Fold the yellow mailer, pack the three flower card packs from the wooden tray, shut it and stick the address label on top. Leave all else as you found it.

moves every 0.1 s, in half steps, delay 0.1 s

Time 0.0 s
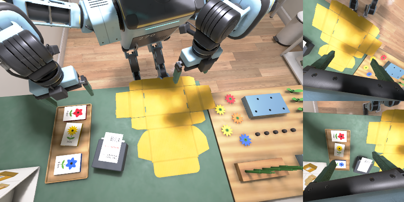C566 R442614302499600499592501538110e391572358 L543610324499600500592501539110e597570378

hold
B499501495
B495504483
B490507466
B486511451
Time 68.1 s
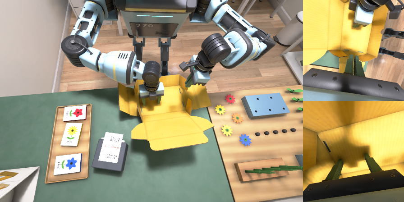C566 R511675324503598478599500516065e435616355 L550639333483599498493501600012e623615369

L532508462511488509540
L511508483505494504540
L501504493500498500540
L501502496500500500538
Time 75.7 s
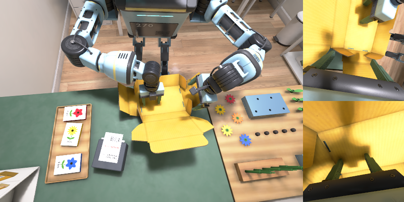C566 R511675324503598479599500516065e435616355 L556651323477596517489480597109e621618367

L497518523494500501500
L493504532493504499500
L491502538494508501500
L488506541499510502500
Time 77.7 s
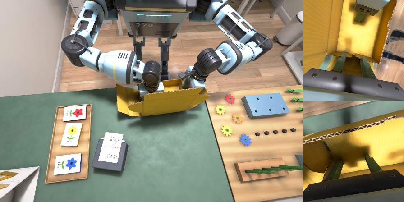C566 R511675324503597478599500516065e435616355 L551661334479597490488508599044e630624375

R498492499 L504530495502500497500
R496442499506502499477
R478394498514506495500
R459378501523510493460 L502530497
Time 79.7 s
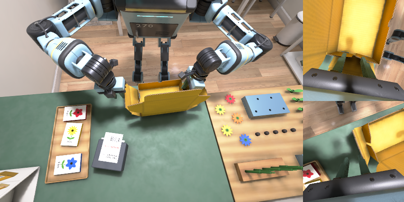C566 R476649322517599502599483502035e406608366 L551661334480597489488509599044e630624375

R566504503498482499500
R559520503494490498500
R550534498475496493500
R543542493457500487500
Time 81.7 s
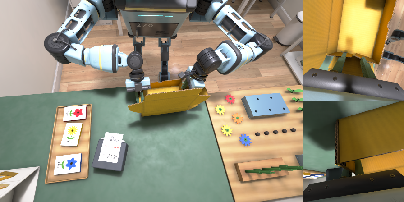C566 R497668320511575435599500516009e415620361 L551661334479597490489508599044e630623375

R498502496
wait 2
R498520496 L507492501506520492464
R500538497 L511454506510542487460
R500552497 L518428503503558487463
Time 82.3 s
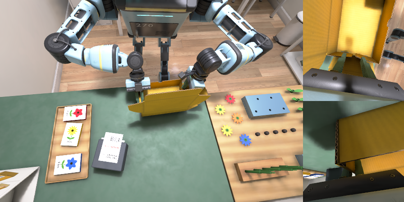C566 R497668320510575435599500516009e415620361 L552660335481598492494507600038e629623374

R498558499 L529426502495568491500
R497550498 L543442503491574493500
R497548498504502501500 L555460504489574494500
L568480507491574495500
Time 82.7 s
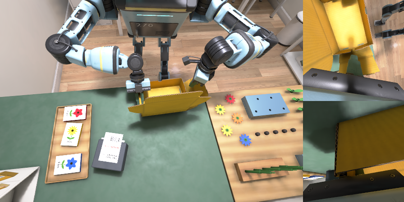C566 R497671320510576435599500516009e415621362 L557645336486599497541508591000e630615374

L578494507492576497500
R498544496 L582500508492576497500
L578502507492572497500e545496553
L549500502494546498500
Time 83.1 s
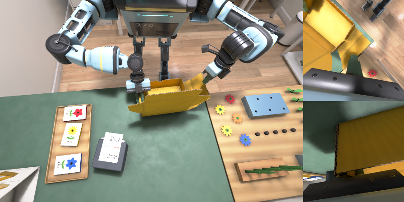C566 R497671320510576436599500516009e415621362 L573642339486599498583513555000e639615383

L517502498
L501502496
hold
R498542496 L502510497
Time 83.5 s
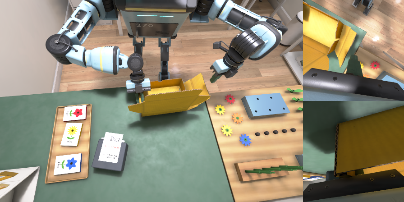C566 R497671320510576436599500516009e415621361 L580642340486599497592514537000e643614388

R498534496 L515552497500500503500
R498528496 L524586498499500507511
R498526496 L496558495499506504500
L457506490499512502524
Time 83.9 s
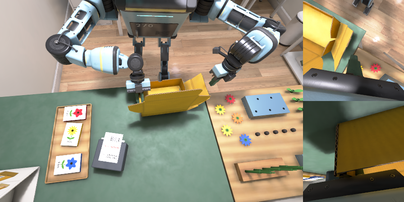C566 R497671320510577437599500516009e415621361 L582652340484599497592516537000e646618392

L431476485497514500500
L427474484497516500525
L428482482496522499500
L432492480496524499524e455492450
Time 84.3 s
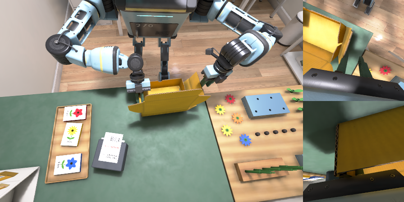C566 R497671320510577437599500516009e415621361 L570650338483598497595517527038e639619384

L439508483494516501500
L448522485490506500500
L456536481473502499500
L462542481454502500500
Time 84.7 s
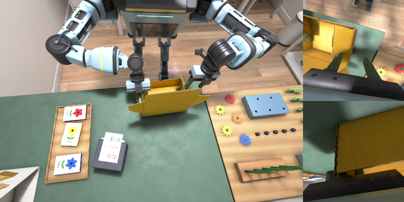C566 R497671320510577437599500516009e415621361 L557650335483598494597518515062e631619375

L469540481452502503500
L473536482458504505495
L475530480464500497500
L478530483467494484487
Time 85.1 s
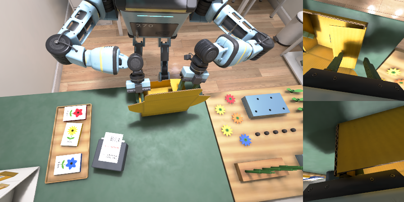C566 R497671320510577437599500516009e415621361 L550658332481591463597523507060e632624377

L489536484468488473500
L501548488469484468490
L505556491478484476500
L504558495488490486481
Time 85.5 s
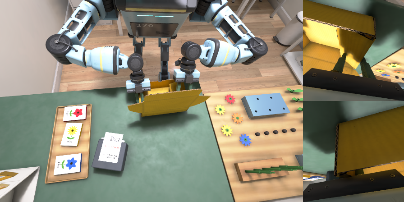C566 R497671320510577437599500515009e415621361 L549664330502580441599506511039e625628372

L510540497
L507522501502500501481
L509516502
L509512502
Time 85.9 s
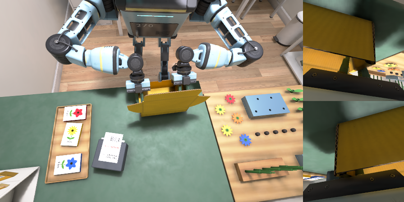C566 R497671320509577437599501515009e415621361 L551669329509575435599501515022e624631372

L507510501
L507506501
hold
hold
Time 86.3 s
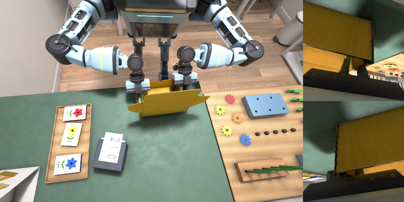C566 R497671320509577437599500515009e415621361 L552669329508575435599503515019e625631373

hold
hold
hold
hold
